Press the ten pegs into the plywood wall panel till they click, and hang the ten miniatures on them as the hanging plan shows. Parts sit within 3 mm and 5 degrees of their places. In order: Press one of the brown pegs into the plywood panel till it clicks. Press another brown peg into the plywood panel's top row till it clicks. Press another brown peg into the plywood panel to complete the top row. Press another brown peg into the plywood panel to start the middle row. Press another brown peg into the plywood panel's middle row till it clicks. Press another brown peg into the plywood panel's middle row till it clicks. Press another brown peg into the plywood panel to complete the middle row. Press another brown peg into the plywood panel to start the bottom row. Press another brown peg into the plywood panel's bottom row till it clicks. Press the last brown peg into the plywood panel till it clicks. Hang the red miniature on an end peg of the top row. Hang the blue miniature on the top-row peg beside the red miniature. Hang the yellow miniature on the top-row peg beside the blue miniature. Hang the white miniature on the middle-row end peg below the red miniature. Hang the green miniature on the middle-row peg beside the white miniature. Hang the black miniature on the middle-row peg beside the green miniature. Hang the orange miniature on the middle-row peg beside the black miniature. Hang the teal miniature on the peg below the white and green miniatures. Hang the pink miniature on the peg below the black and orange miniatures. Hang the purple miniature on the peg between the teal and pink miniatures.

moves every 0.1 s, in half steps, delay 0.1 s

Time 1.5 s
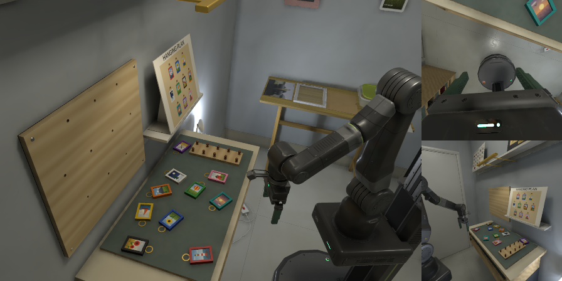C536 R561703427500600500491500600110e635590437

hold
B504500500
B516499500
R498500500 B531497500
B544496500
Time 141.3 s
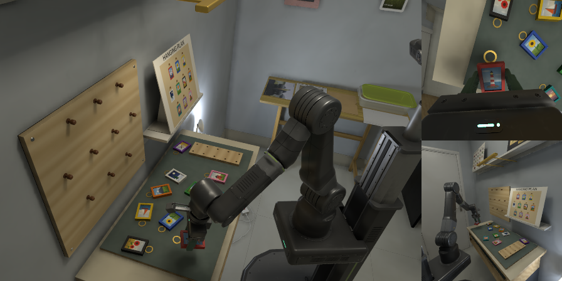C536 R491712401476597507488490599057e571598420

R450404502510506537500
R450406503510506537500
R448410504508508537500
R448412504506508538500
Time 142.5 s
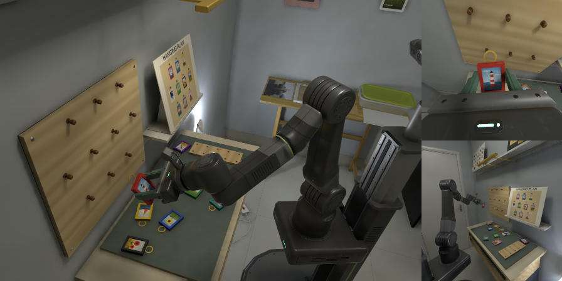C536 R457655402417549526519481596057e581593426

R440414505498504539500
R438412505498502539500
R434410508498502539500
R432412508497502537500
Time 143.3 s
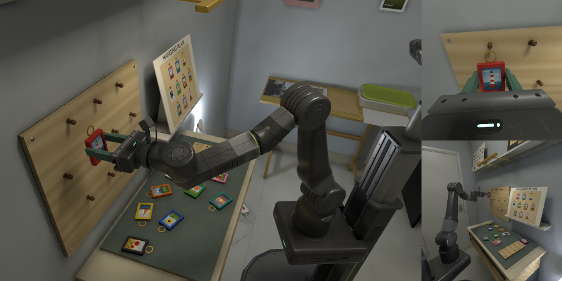C536 R430621405405504530530498595057e567599425

R473486510501500508500
R485494508
hold
hold
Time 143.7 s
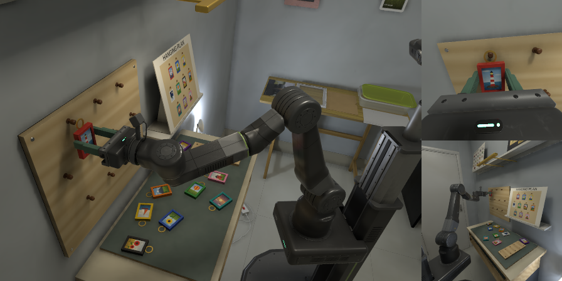C536 R424619406405499530530499595057e561602425

hold
R490498503498502500500
R477500508
R471500510500502500500
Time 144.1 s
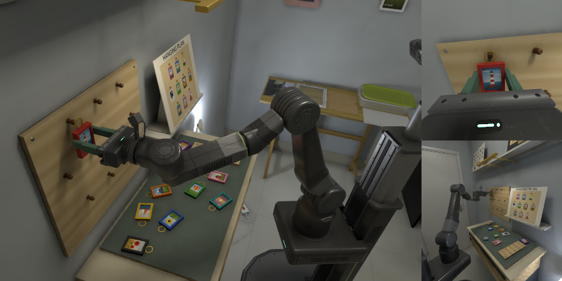C536 R422619407405500531531500595057e561602425

R477498510
R487500508
R493502505
R496504503
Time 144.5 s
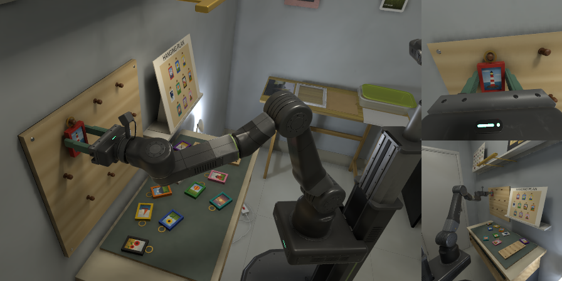C536 R418619408405500531531499595057e556605424

R500506502
hold
R505502503500500500517
hold
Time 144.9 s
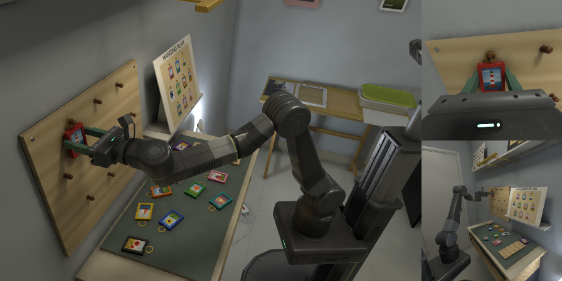C536 R417621408405500531531499595057e555605424

R502498502
hold
hold
hold
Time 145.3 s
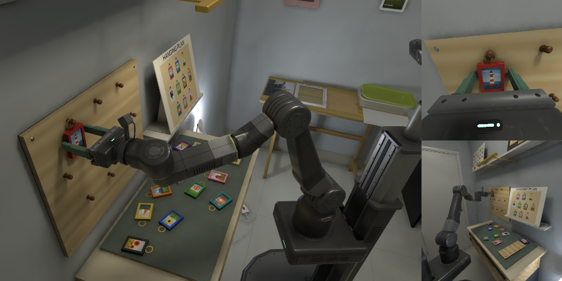C536 R417621408405500531531499595074e555605424

hold
hold
R519498495500500500503
R539502492502500498500
R552514494506500489500
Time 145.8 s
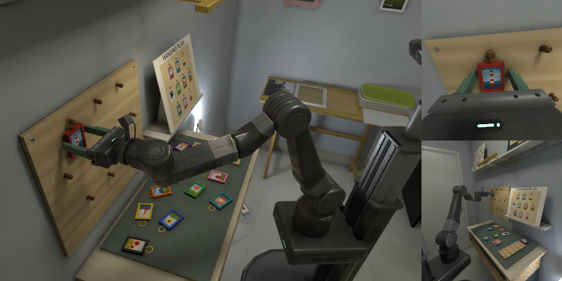C536 R418621408405500531531499595074e556605424

R553532500511502480500
R552550508514502472500
R549560515517502467500
R545564517519502467500
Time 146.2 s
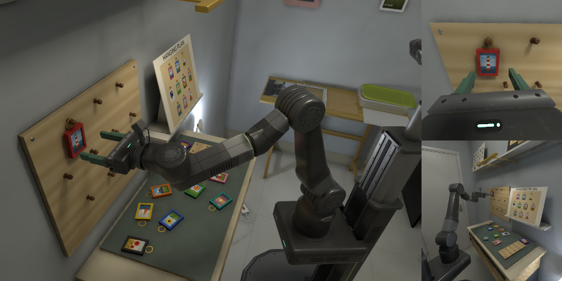C536 R429627408406510532531488594077e564600425

R541564518517502467500
R537564519517500465500
R535562519517500465500
R535562519517498465500
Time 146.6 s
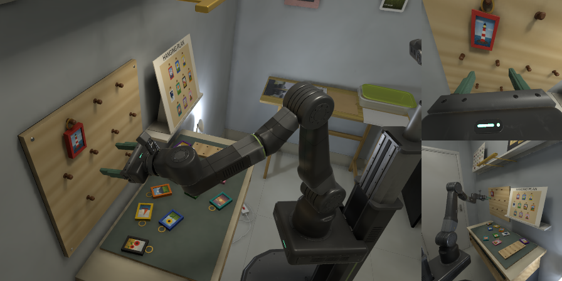C536 R437641411411528535526468591077e569598425

R535562519517496463500
R533560519515496463500
R533558519513494466500
R531560520513492466500
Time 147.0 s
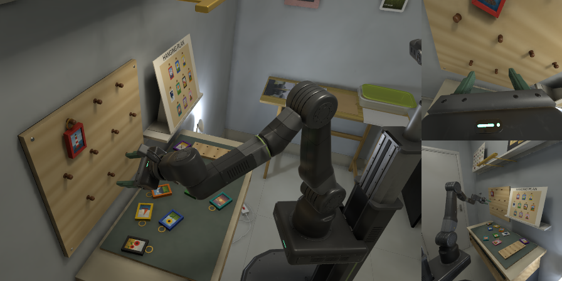C536 R444655415419546538513452587077e571597425

R531560520511492464500
R529560520509492464500
R529560518509490464500
R529560520507488463500
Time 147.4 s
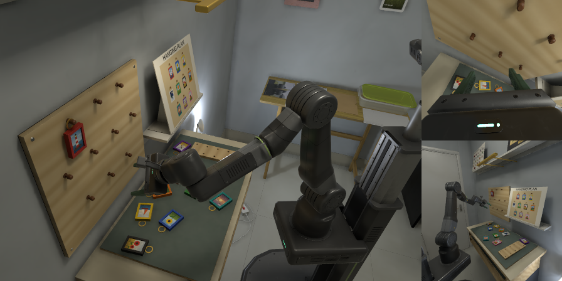C536 R450668419431562537494444583077e570597425

R529560520505486463500
R529560520503484465500
R531562520503484465500
R529562520501484465500
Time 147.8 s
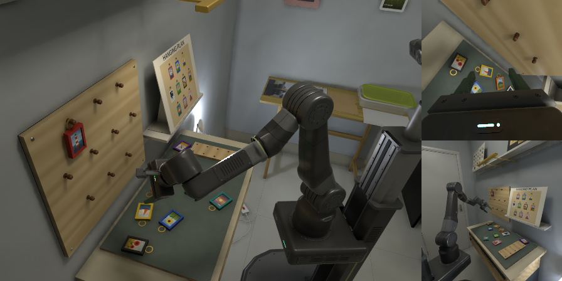C536 R456682423446577534470445578077e568598425

R529564520497484466500
R529566520495482466500
R530568522493482467500
R529570520489482467500
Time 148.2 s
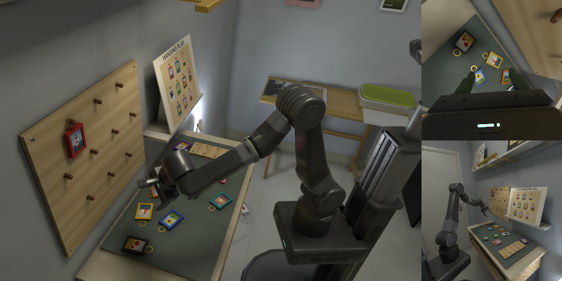C536 R462696427463589527448456574077e563600426

R530572522487482470500
R530576522485482470500
R530578522483482470500
R525576520484484474500
